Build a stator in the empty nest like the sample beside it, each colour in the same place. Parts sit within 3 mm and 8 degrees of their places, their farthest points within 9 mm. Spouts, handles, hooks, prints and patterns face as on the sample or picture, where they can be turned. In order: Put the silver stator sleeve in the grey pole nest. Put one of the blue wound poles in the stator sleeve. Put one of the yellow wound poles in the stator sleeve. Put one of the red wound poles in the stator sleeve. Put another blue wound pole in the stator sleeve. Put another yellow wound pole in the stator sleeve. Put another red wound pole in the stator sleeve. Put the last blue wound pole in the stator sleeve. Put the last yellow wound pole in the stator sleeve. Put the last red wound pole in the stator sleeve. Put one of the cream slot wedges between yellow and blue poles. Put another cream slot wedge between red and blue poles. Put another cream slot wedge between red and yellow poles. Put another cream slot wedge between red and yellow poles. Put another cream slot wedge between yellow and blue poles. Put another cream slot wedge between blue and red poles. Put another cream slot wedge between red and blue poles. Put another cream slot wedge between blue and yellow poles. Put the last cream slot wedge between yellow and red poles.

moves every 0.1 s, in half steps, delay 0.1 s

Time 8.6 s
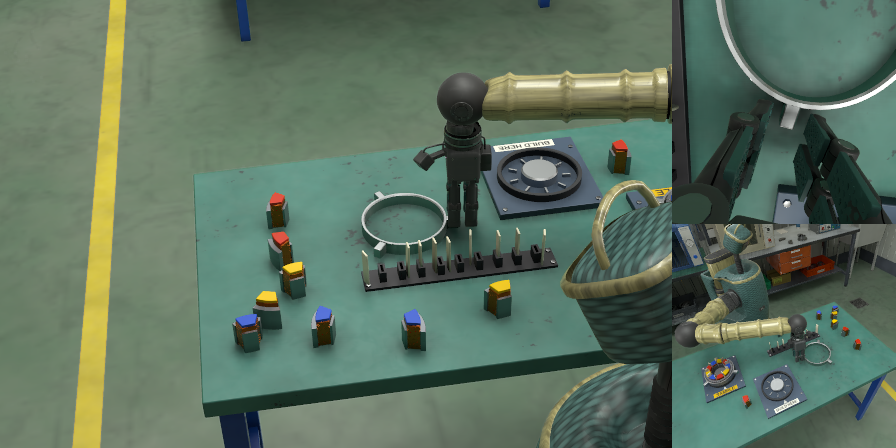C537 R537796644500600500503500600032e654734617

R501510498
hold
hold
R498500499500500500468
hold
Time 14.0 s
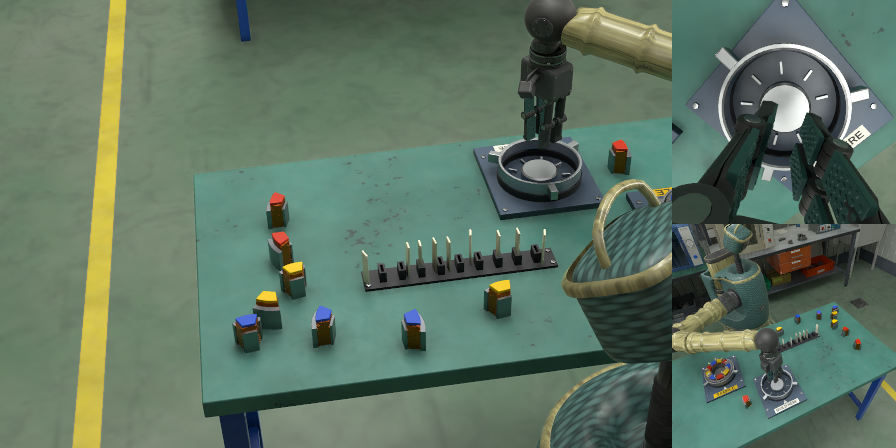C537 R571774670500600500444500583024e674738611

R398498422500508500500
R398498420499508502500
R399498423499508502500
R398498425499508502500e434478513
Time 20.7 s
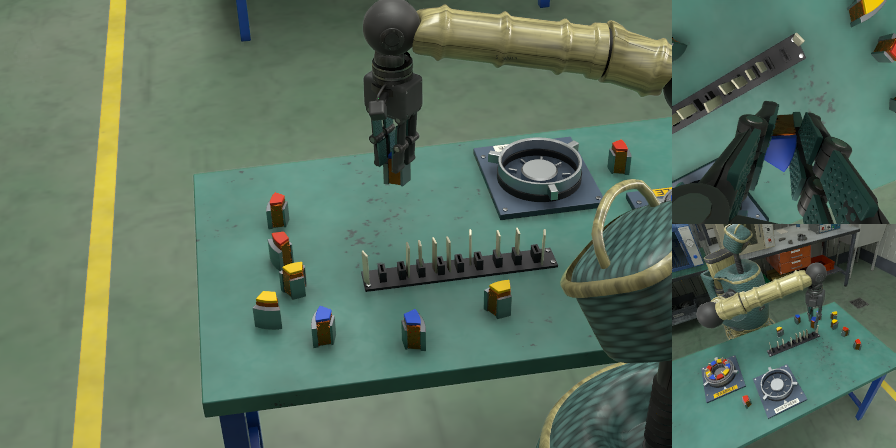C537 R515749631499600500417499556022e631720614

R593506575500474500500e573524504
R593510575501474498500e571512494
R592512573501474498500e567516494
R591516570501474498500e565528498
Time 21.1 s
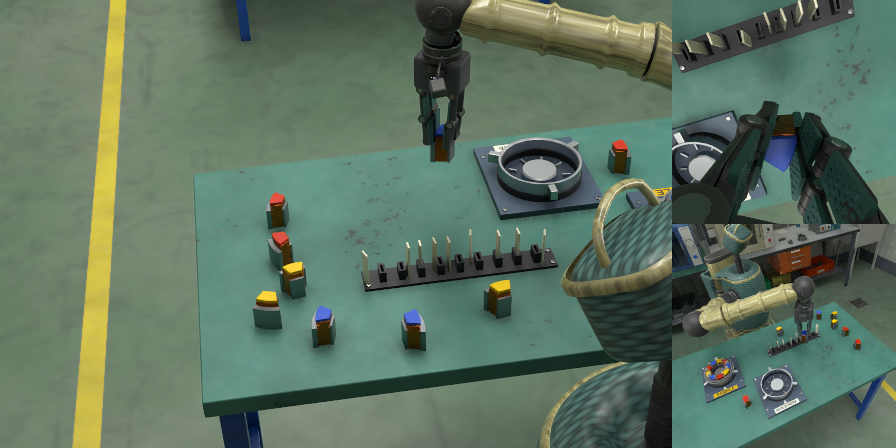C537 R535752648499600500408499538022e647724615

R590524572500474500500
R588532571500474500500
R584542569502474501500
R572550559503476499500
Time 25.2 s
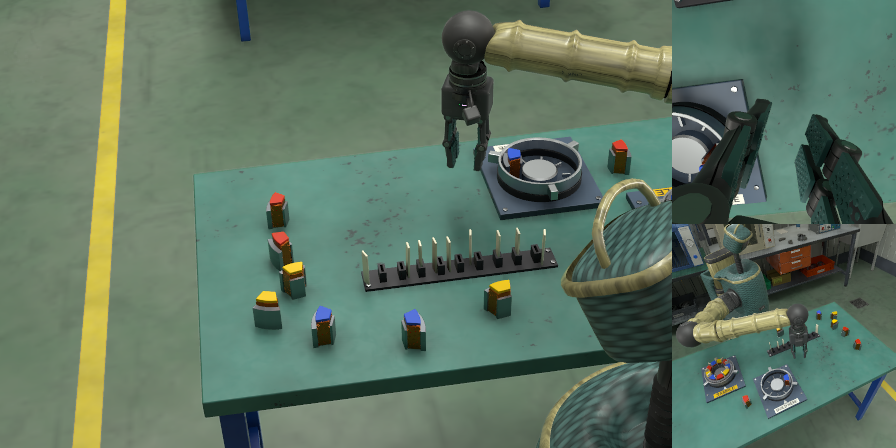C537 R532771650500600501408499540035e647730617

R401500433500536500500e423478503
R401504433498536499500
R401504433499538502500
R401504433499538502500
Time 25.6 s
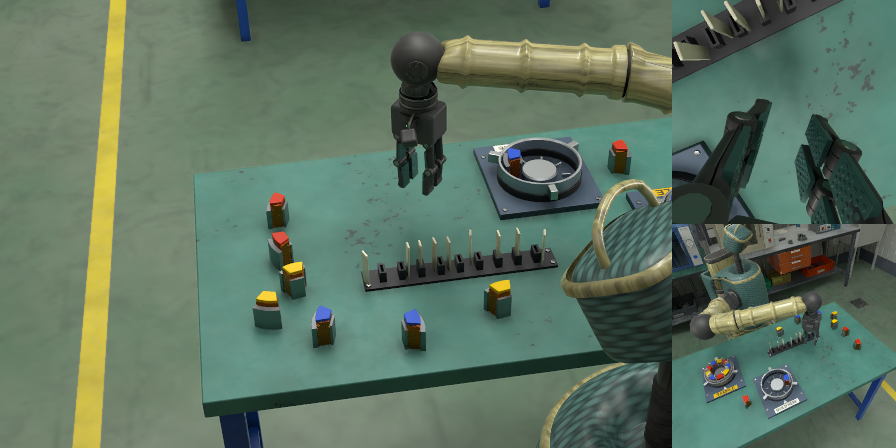C537 R510772635500600501423500564035e629725617

R403504434500538500500
R401506433500538500500
R401508433499538502500
R403510434499536502500
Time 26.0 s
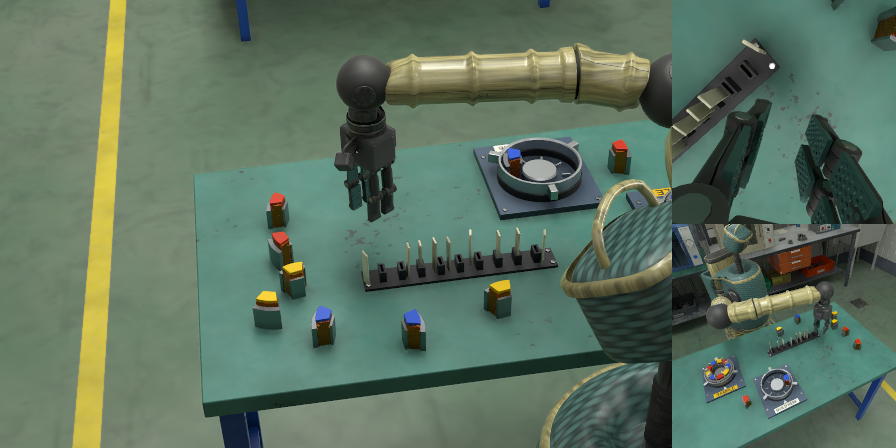C537 R488773620501600501445500584035e608719613

R406512437500536500500
R414512443500534500500
R428512450501528503500
R454514467501518503500
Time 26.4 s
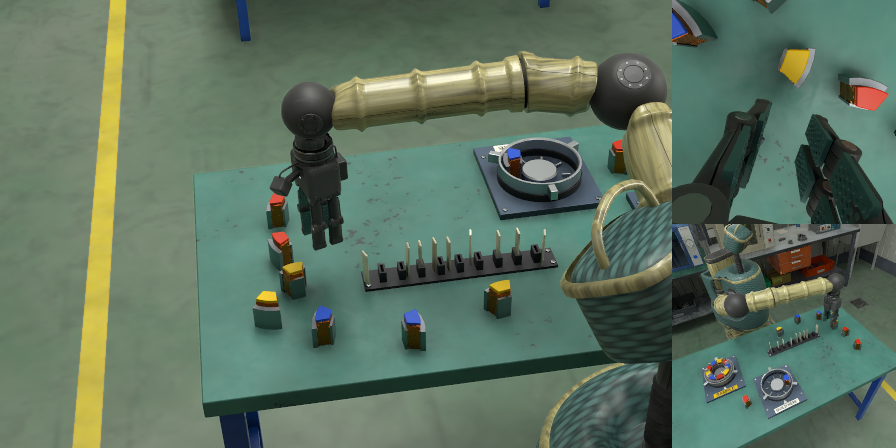C537 R470776607501600500468500595035e590716608

R475514483499512502500
R489508495
hold
hold
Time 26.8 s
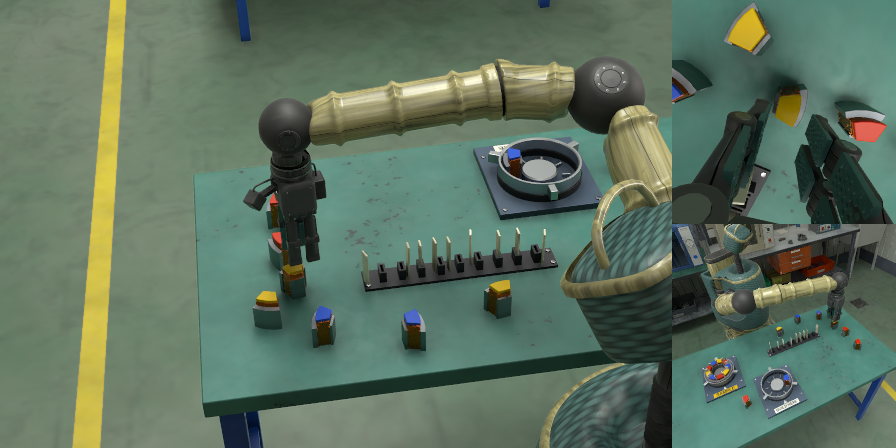C537 R466778605500600500473500596035e586716607

hold
R500508500500496500500
R500518500500494500500
R502532501502494501500
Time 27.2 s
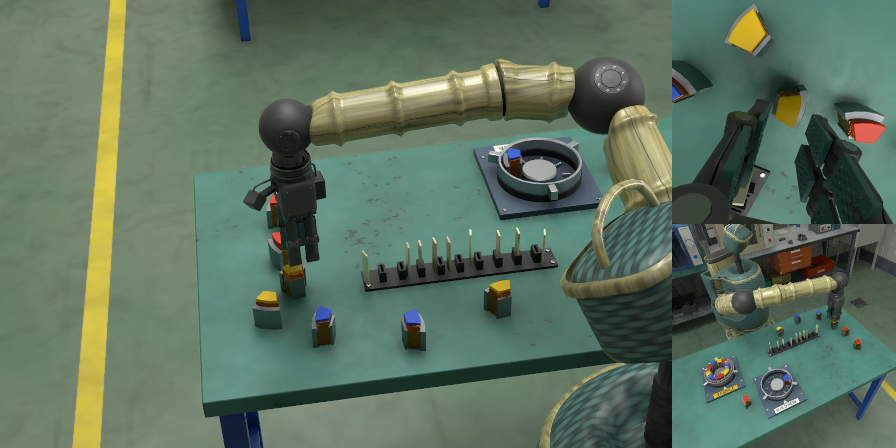C537 R466779604500600500471500596035e586717607

R502542501502494501500
R501536498
R500524500
R500510500
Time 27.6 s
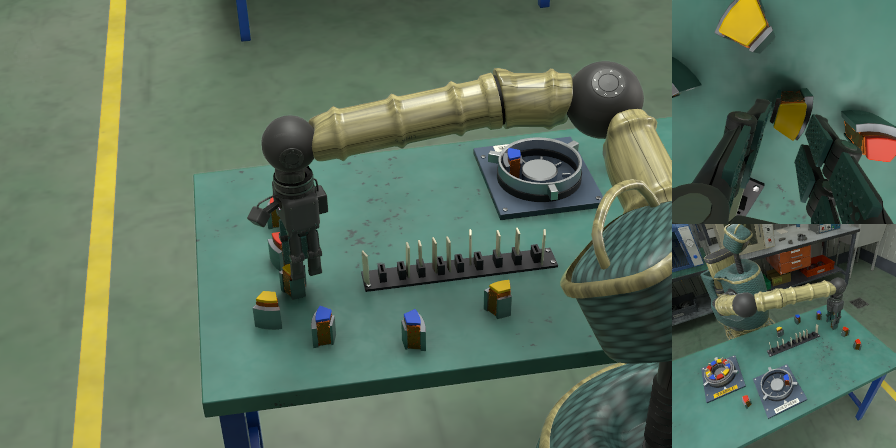C537 R466787605500600501468499595035e586720609

hold
hold
R500500500500500500465
hold
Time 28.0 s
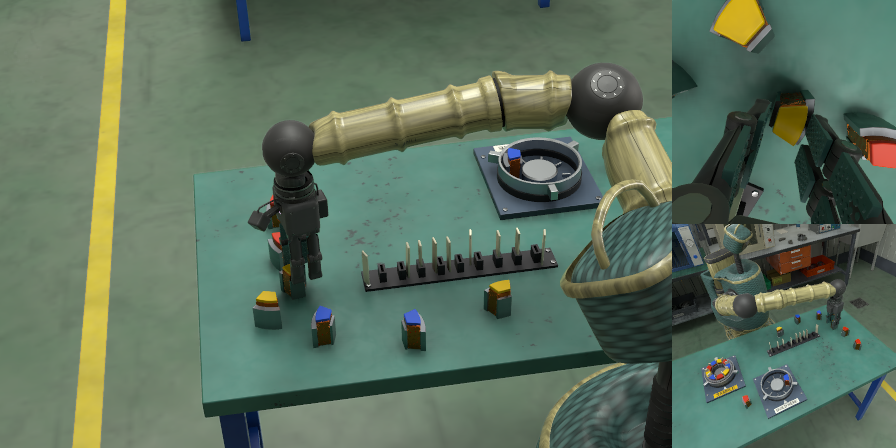C537 R466788605500600501468499595033e586720609

hold
hold
R501492498
R500480500
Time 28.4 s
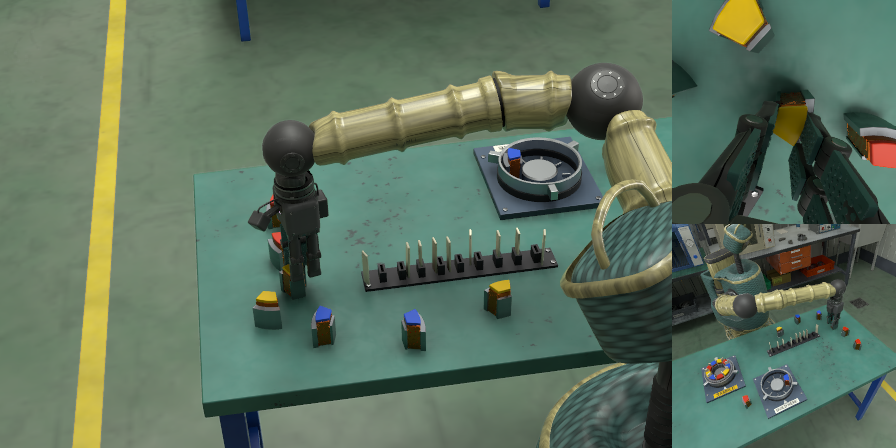C537 R466787605500600500468499595022e586720609

R513462511500498500500
R536446526500496500500
R563442545500494500500
R582448561499490502500
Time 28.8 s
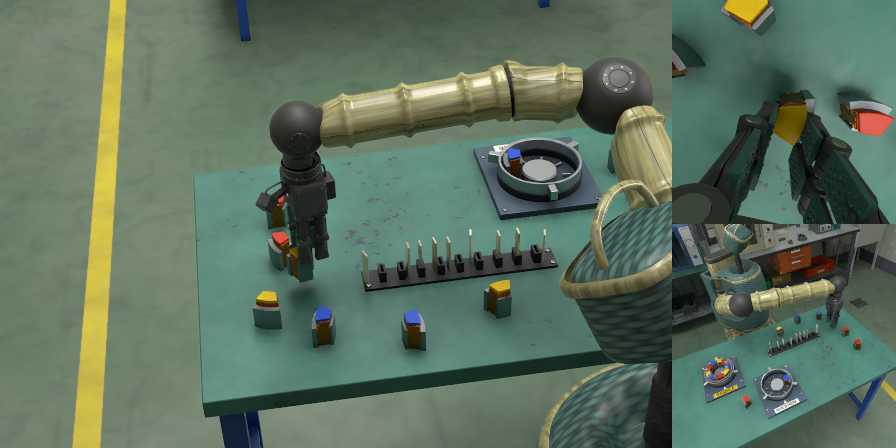C537 R476776612500600501464499593022e594717610

R593460571499488502500
R598470573500488500500
R598474573501486498500
R598478573501486498500e588520515
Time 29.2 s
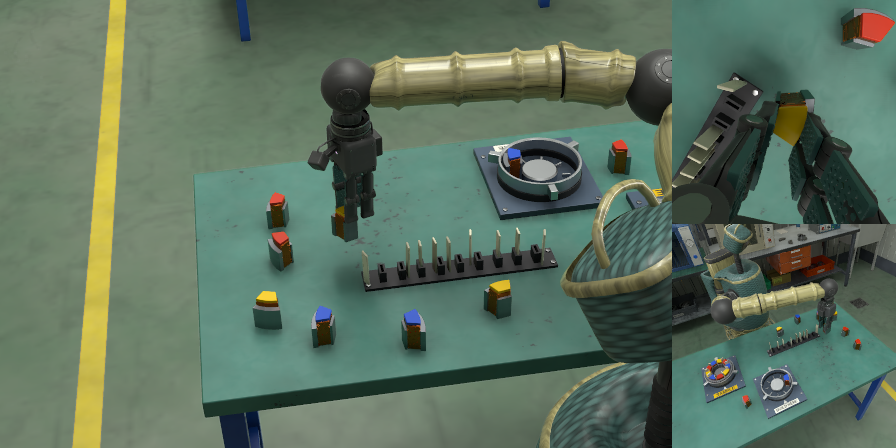C537 R497770629499600501455499589022e615718613

R599482576500486500500
R601486577500486500500
R599486576500486500500
R597486575500486500500
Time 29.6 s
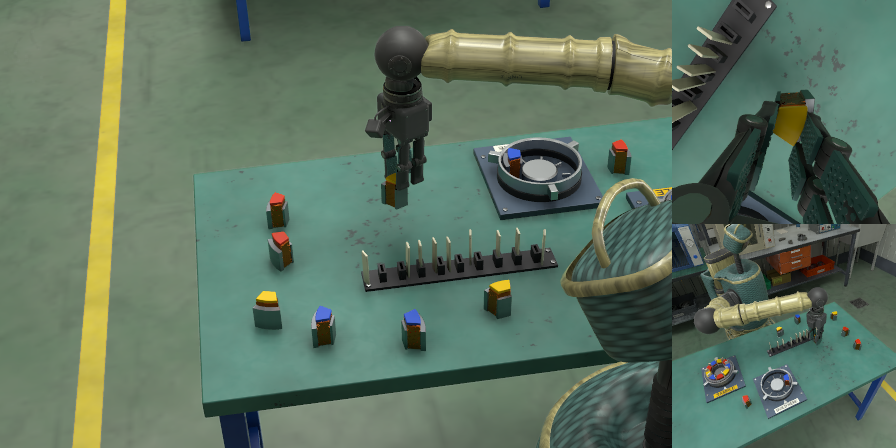C537 R519767646499600500446499584022e634723616

R599490576500486500500
R599492576500486500500
R600492574501486498500
R598492573501486498500
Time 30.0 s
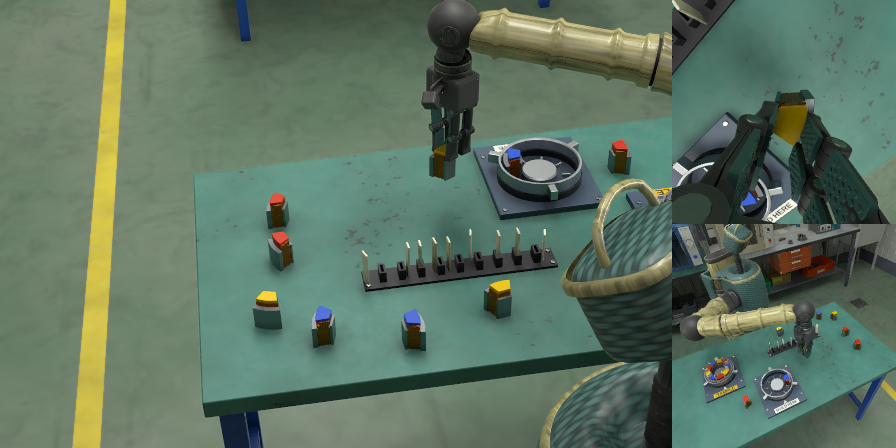C537 R539766661499600500438500578022e649728616

R597496575500486500500
R599498576502488501500
R594500572502488501500
R582502561501488498500
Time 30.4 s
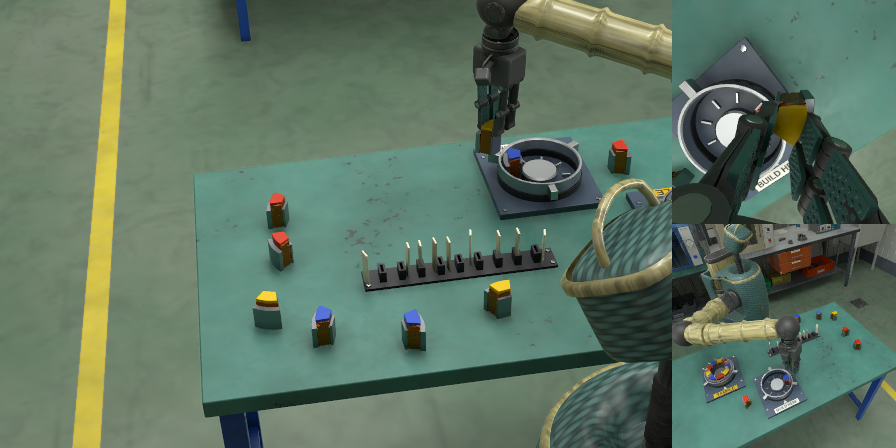C537 R560766678498600500431499572022e661733615

R562504547501490498500
R536506531e515518501
R517504515500498500500
R505500504
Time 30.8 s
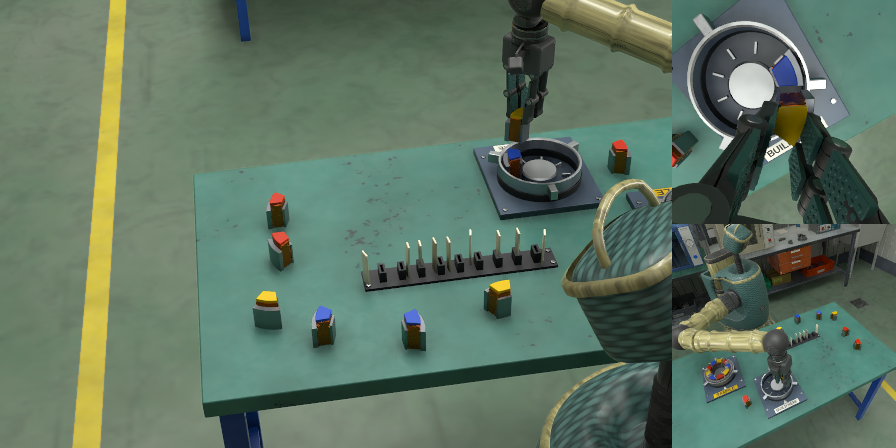C537 R570768686499600500427500568022e664736615

hold
hold
hold
hold
R497496496
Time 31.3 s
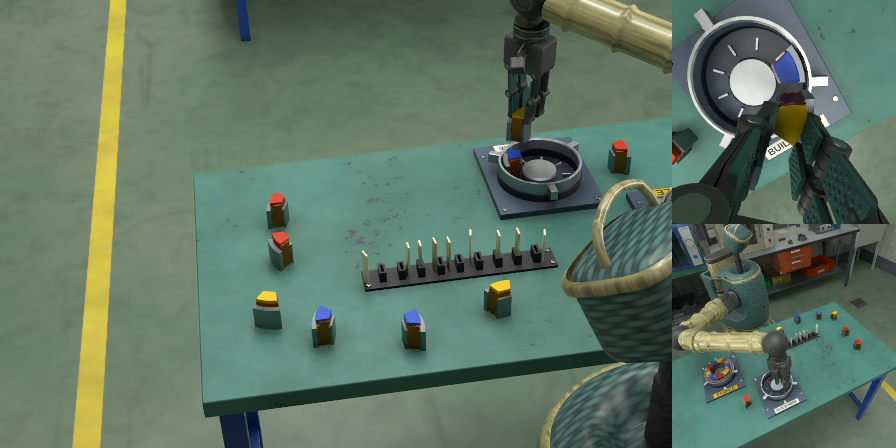C537 R570768686499600500427500568022e664736615

R497494496
hold
hold
hold
R499506497
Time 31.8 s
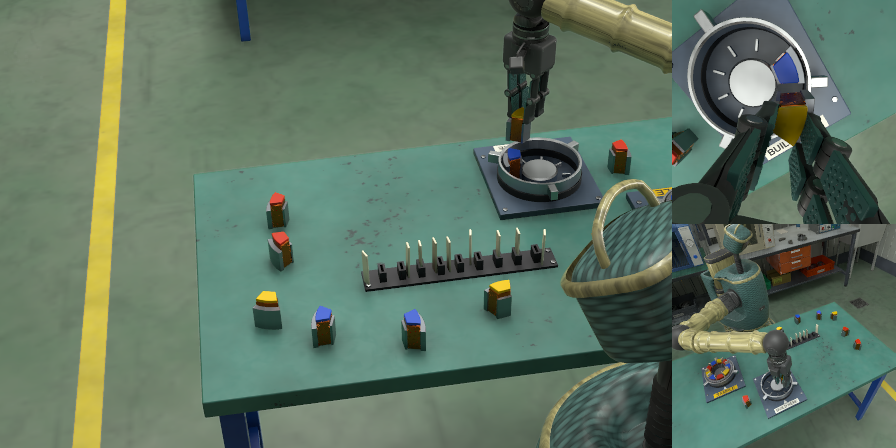C537 R570768686499600500427500568022e664736615

R499514497502500501500
R501524498
R499530497
R495532496
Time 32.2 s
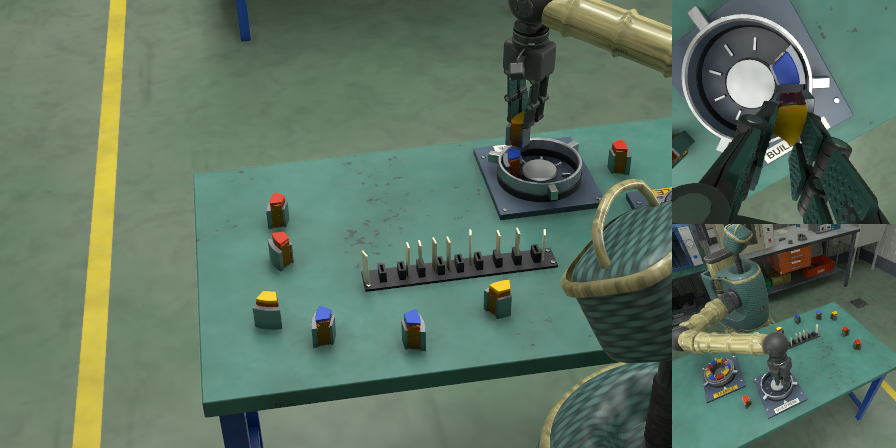C537 R570774686499600501427499568022e666738615

R494532495
R494528495
R497522496
R498514499
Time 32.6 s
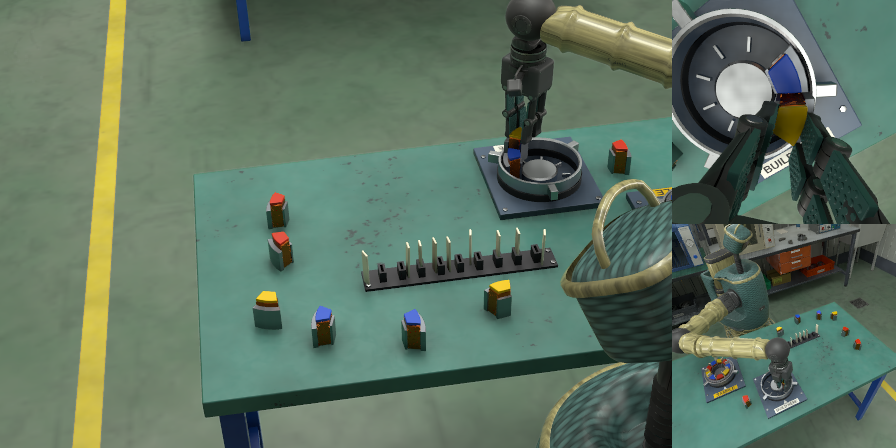C537 R569781685499600501427499568022e667740615

R498508499
R498506499
R499506497
R499508497
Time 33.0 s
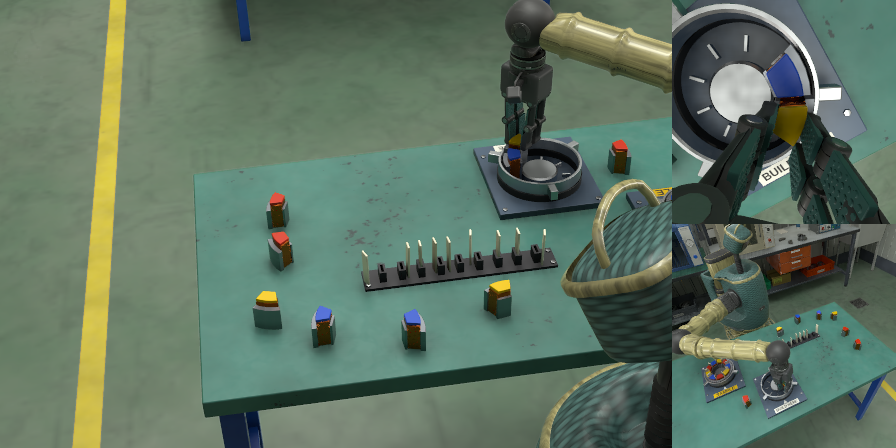C537 R569783685499600500427499568022e667741615

R498508499
R498504499
hold
hold
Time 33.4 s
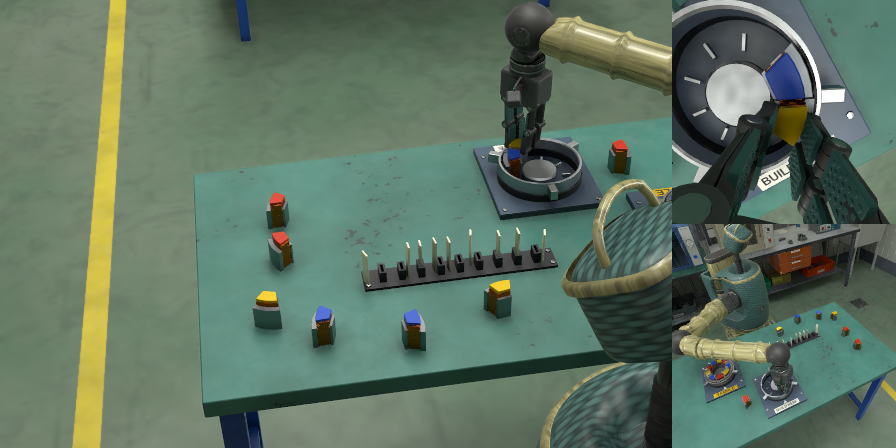C537 R569784685499600500427499568022e667742616

R498498499500500500512
R496496498
R496488498
R499474497
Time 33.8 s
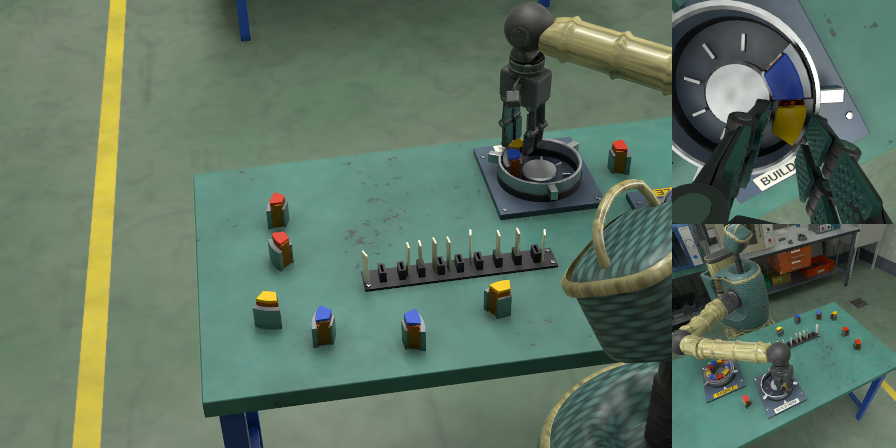C537 R569784685499600500427499568035e667741616

R496448498
R487430496
R445446485500496500500
R405476477500492500500
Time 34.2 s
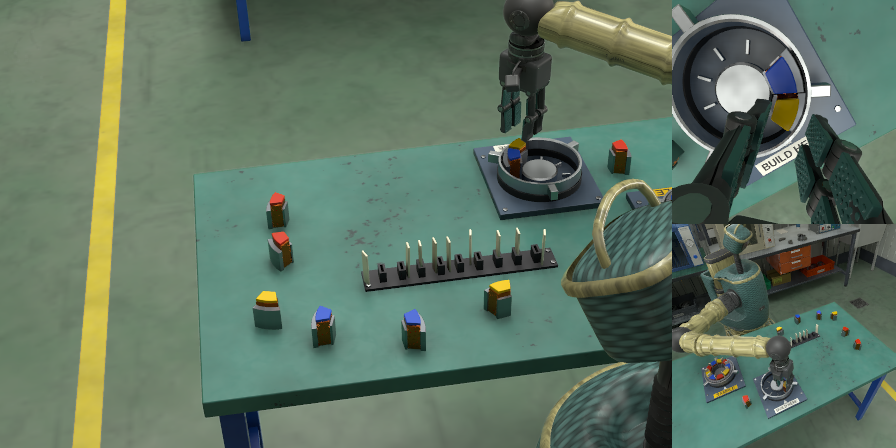C537 R564772683499600500426499567035e661736616

R381494474501488498500
R381498472500484500500
R383498471500484500500
R385500472500484500500e409494514
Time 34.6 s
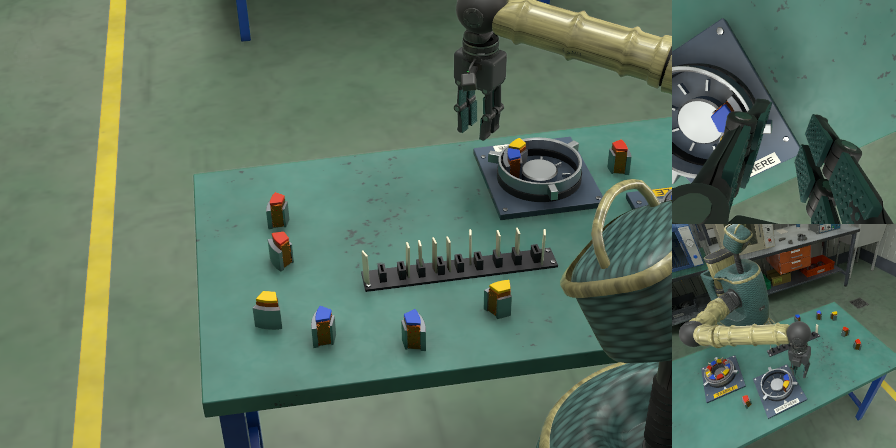C537 R542771678499600500420500560035e642731619

R382502473500484500500
R382502473502484501500
R383502471502484501500
R383504471502484501500
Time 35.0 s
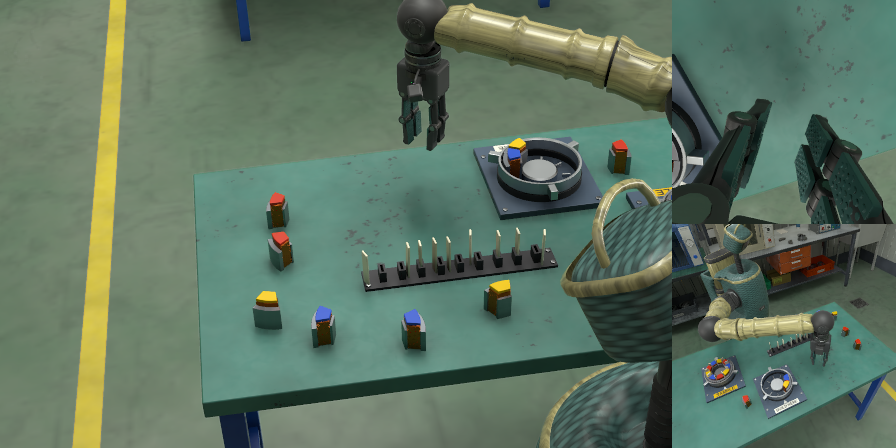C537 R513771671500600500413500549035e620730620

R382504473500482500500
R384506473499482502500
R384508473501484503500
R385508472502484501500
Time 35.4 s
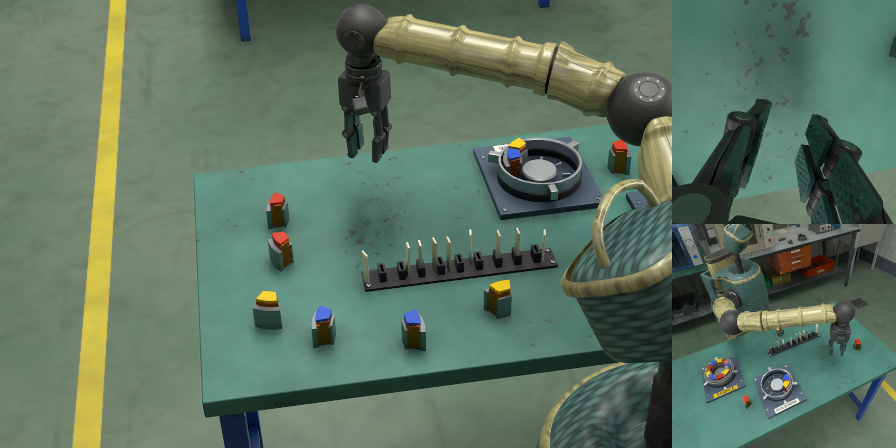C537 R490773666500600499408500538035e596731617

R383510471502484501500
R385510472502484501500
R400512477502486501500
R418514481502488501500
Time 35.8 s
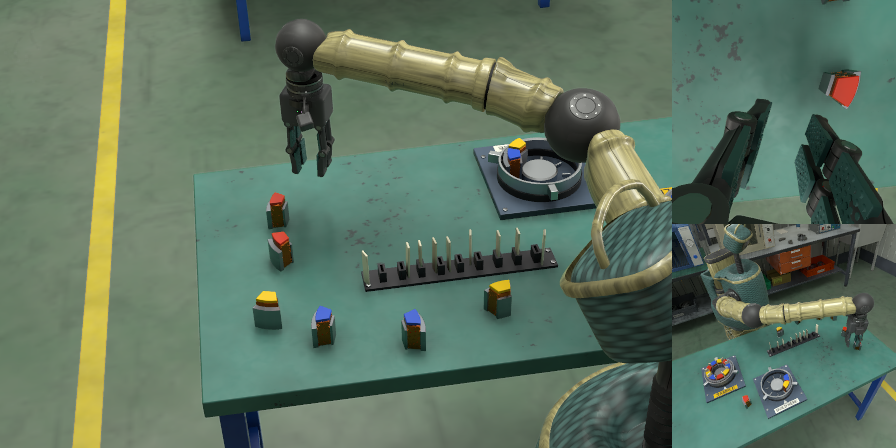C537 R462775659500600500403500526035e571735610

R446514488
R469514494500496500500
R487506498
hold
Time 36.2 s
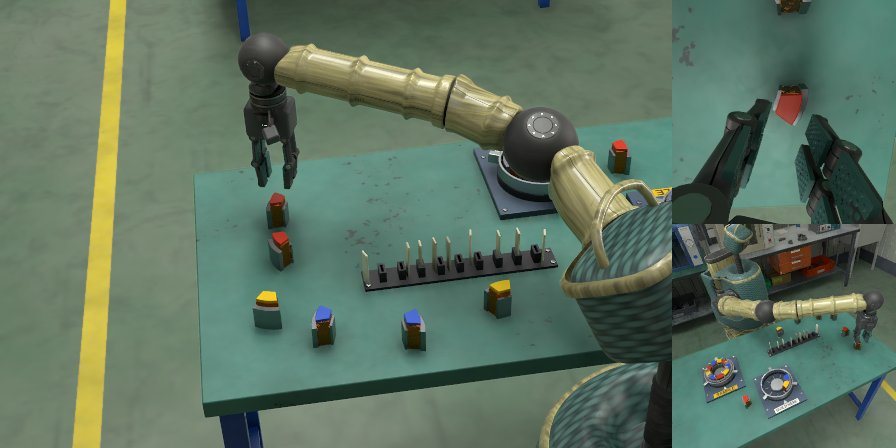C537 R454778657500600500402500522035e562738607

hold
hold
hold
hold
hold
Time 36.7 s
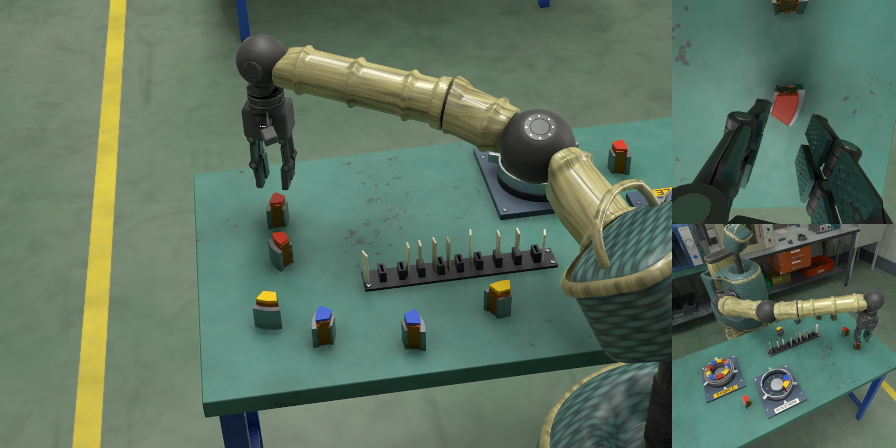C537 R454778657500600500402500522035e562737607

R502500501
hold
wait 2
R501508498
R504518497500502500500
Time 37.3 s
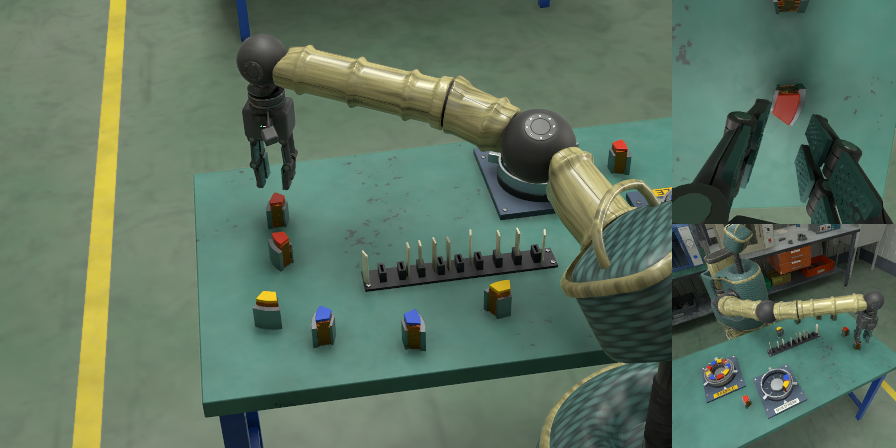C537 R455779657500600500402500522035e563738607

R504532497500504500500
R503542499
R503538499500502500500
R500524500
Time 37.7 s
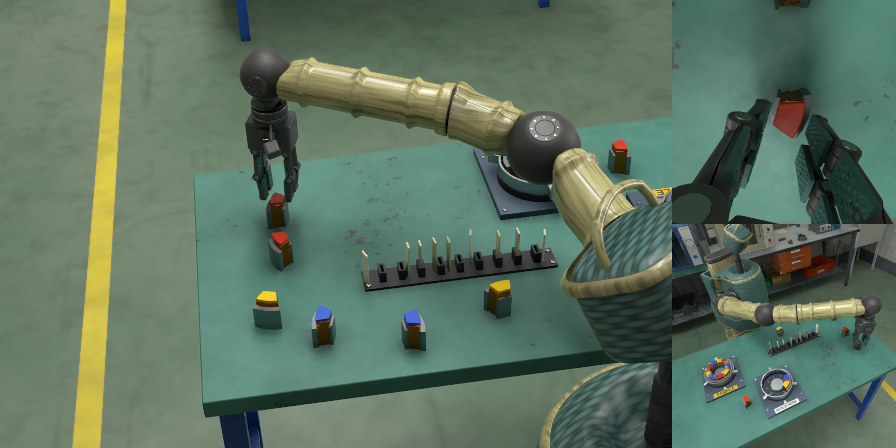C537 R455787657500600500403500524035e565741610

R499510497
hold
hold
R500498500500500500465
hold
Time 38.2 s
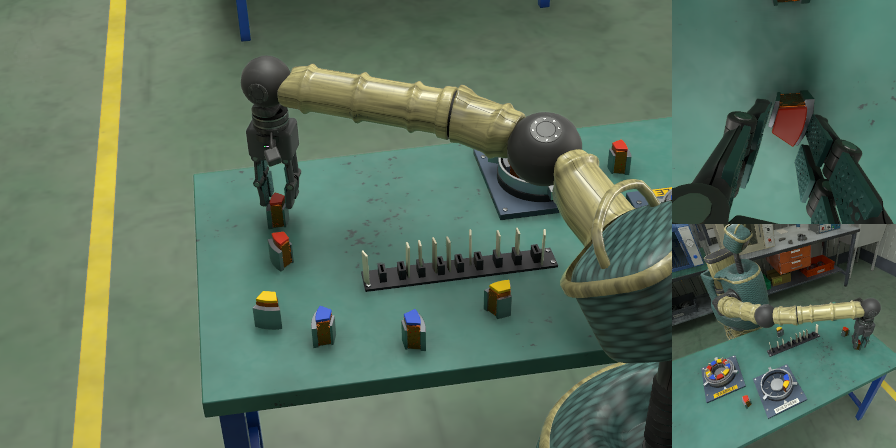C537 R455788656500600500403500524035e566741610

hold
hold
R500498500
R500486500
R504472500
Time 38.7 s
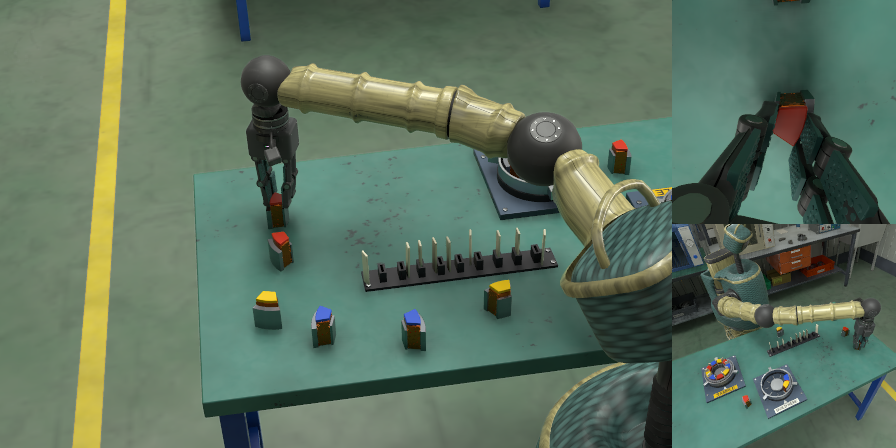C537 R455787657500600500403500524022e565741610

R529452505500504500500
R557440512500512500500
R588442520499522502500
R606454524499528502500
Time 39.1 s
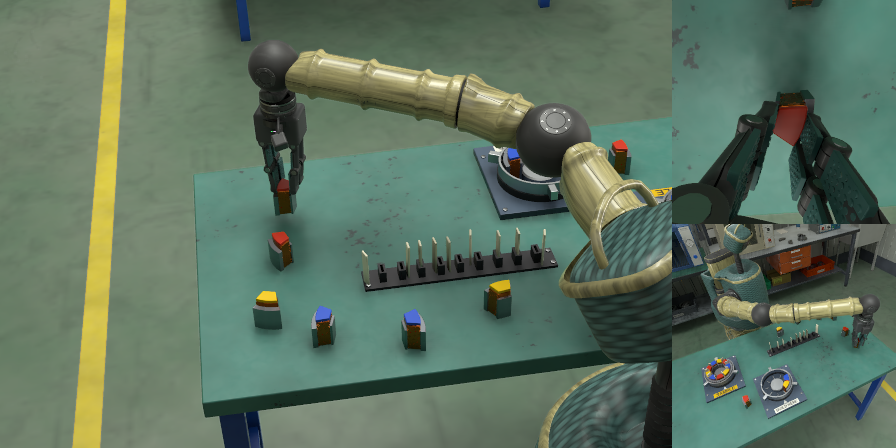C537 R466777659500600501406500533022e577734612

R616466527498532499500
R619472526498534499500
R619476526498534499500
R620478526498534499500
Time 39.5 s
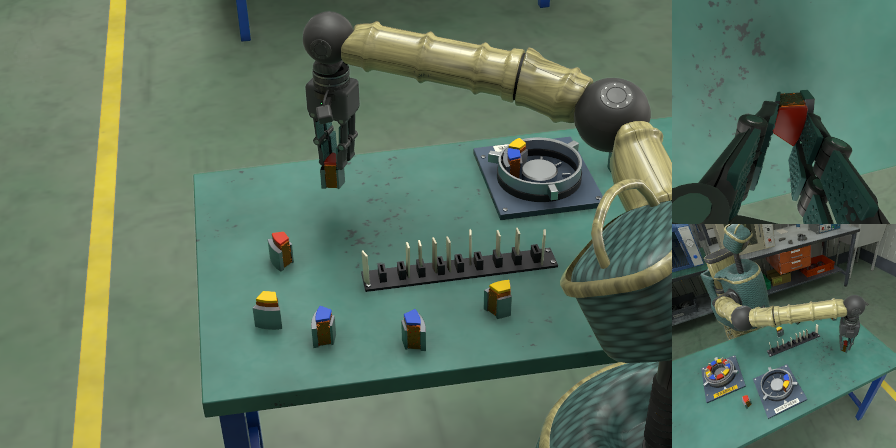C537 R489771665500600501415499552022e601729618

R620482526500534500500
R620484526500534500500
R620484526498534499500
R618488527498534499500
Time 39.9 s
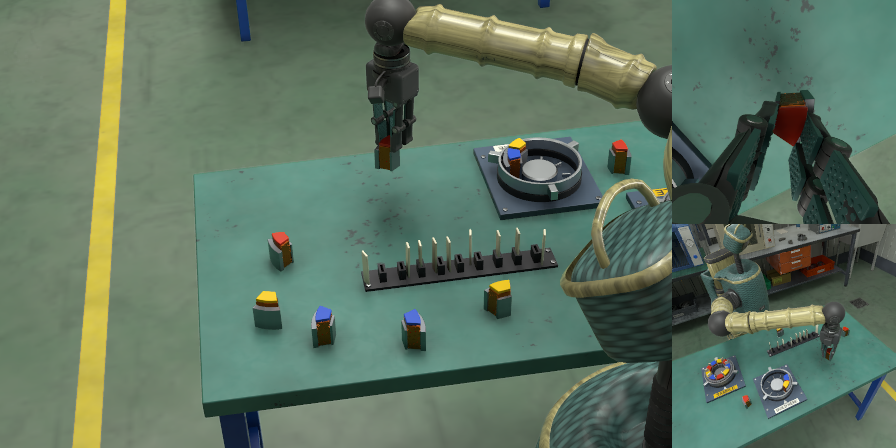C537 R515768671500600501431499572022e625728619

R618490527500534500500
R620490526500534500500
R620492526500534500500
R619494526498534499500
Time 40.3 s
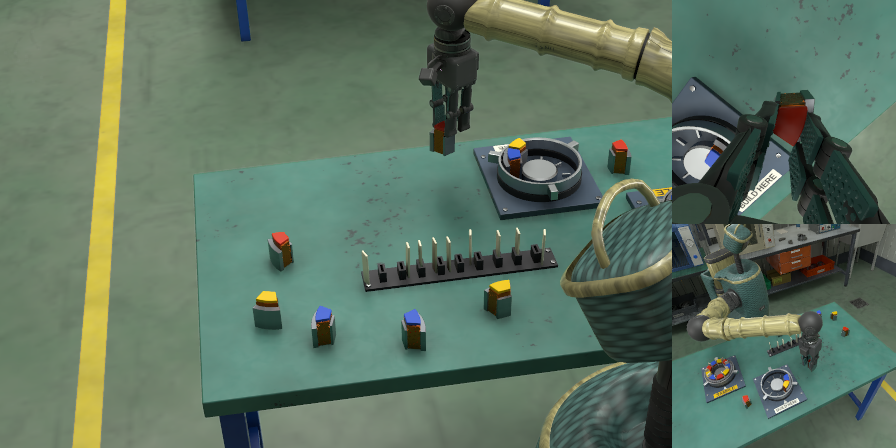C537 R542766678499600501452499588022e647729617

R617496525498534499500
R614498526500532500500
R604500523501530498500
R589502518501526498500
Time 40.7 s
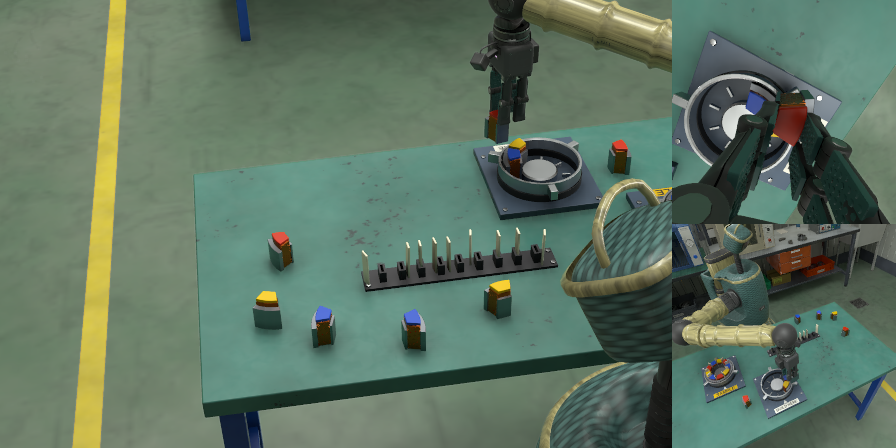C537 R570767685499600500478499598022e664732613

R560504513500518500500
R534504507500510500500
R513502502
hold
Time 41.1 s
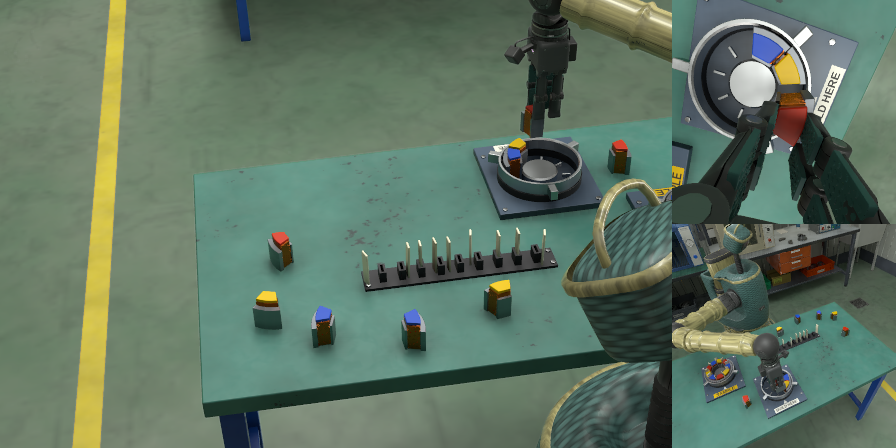C537 R580768687500600500487500599022e671733611

hold
hold
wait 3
R497496496
hold
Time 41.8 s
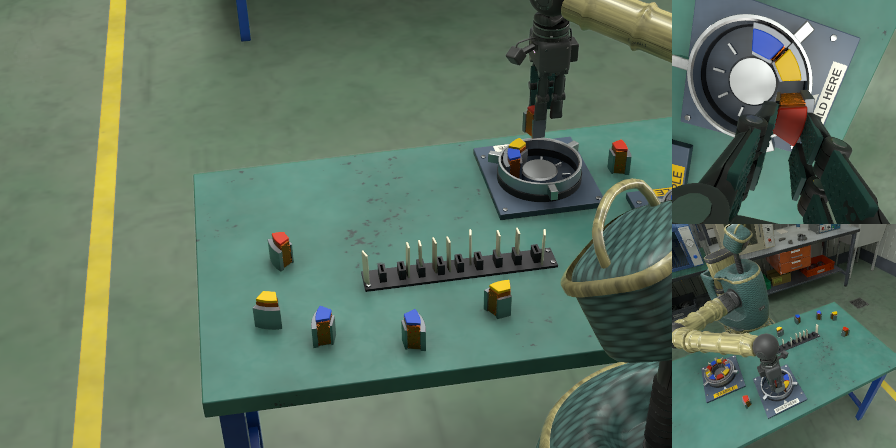C537 R579768687500600501487499599022e671733611

hold
hold
R499504497500502500500
R497514496
R497526496
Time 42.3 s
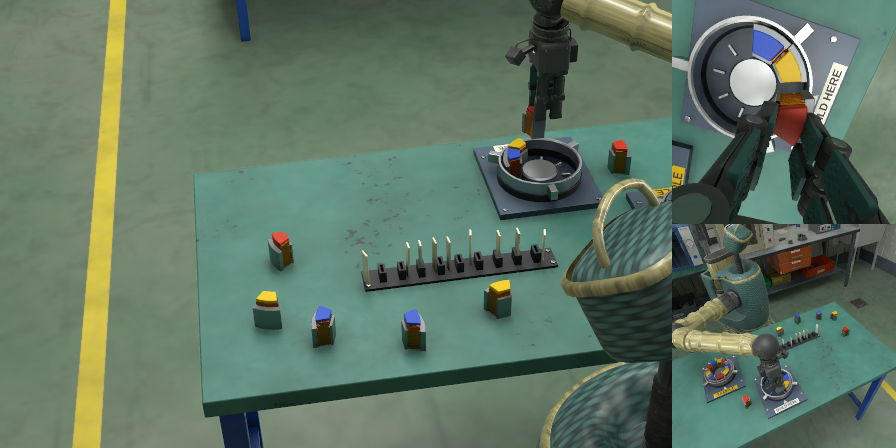C537 R579769686500600501488499599022e671734611

R499530497
R496532500
R493532501e505520504
R494528499
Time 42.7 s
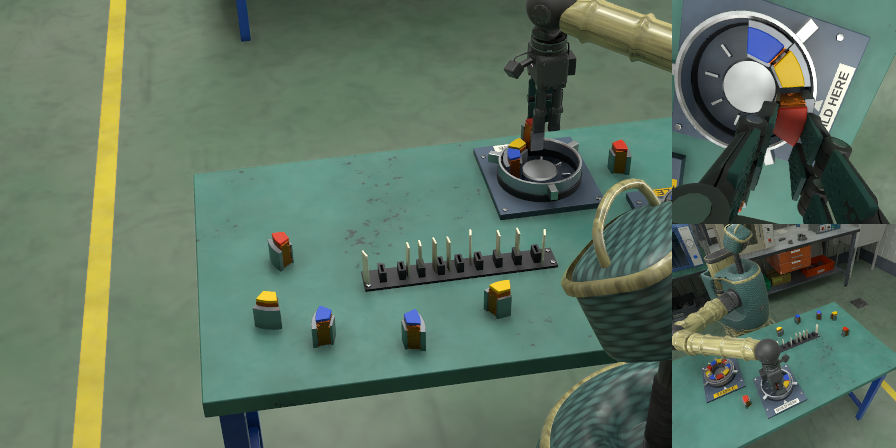C537 R578778687500600501488499599022e672737612

R498522499
R499512497
R497508496
R498506499
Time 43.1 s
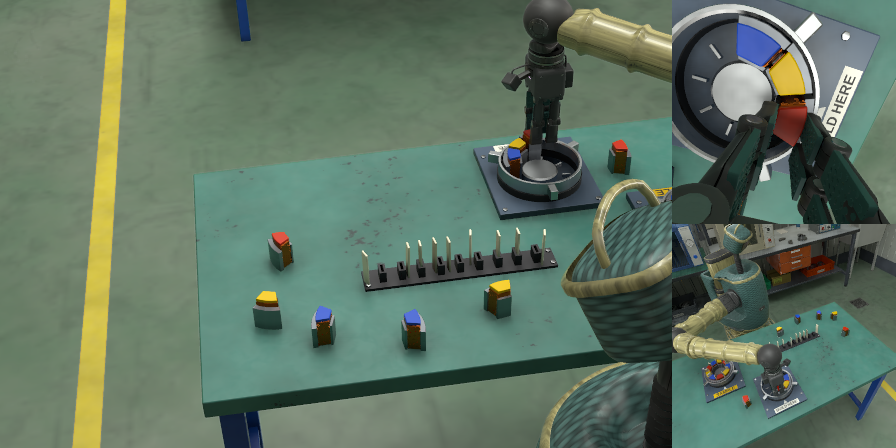C537 R578782687500600501488499599022e672739613

R498506499
R499506497
R499508497
hold
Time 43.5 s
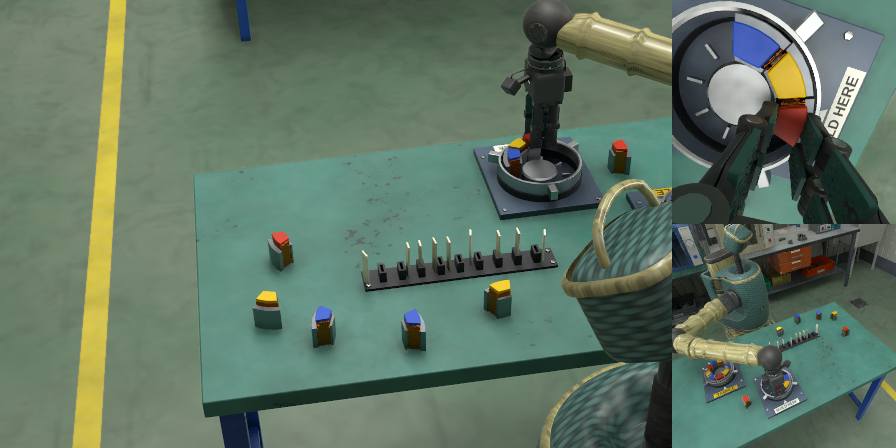C537 R578784687500600501488499599022e672740613

hold
R499500497500500500512
R497496496
R499484497
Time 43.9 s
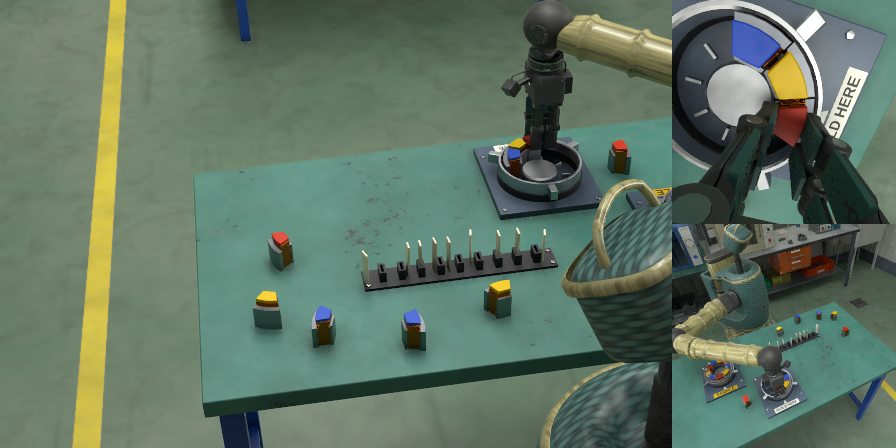C537 R578784686500600501488499599035e672740613

R499468497
R495442493
R487426481500502500500
R468442442501512498500
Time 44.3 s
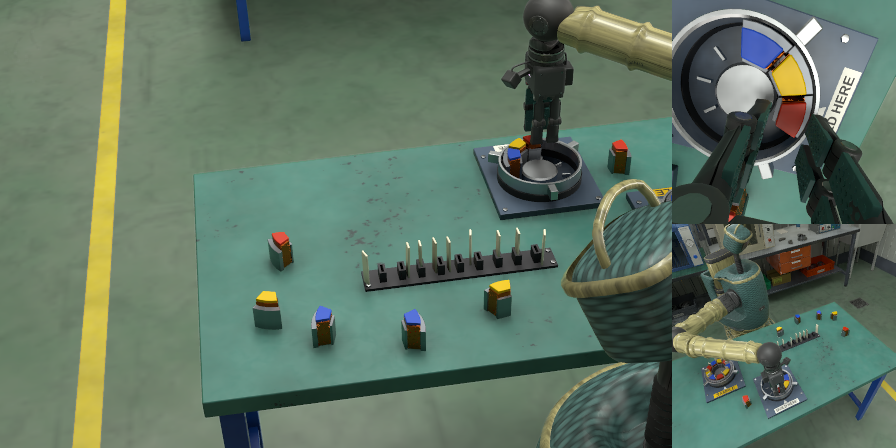C537 R577773685500600500489500599035e671735612

R447470406501522498500
R438488393500532500500
R437494390500538500500
R439498391498540499500e491482496
